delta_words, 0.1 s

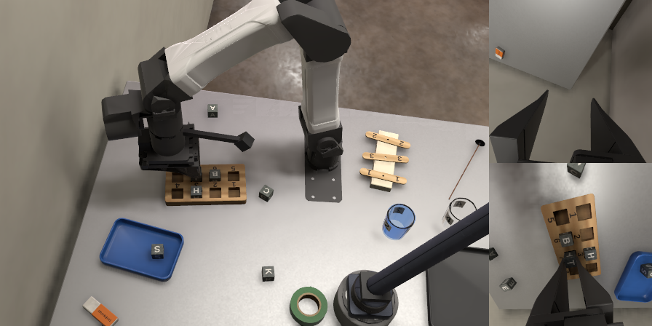R -58 931 579, 1 100 0, 4 0 -100, 19. L -102 844 20, -57 81 18, -6 18 -98, 75. Camera 973, 3 84 54, 100 -3 0

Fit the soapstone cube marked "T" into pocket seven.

R down 5 close 4 L right 0
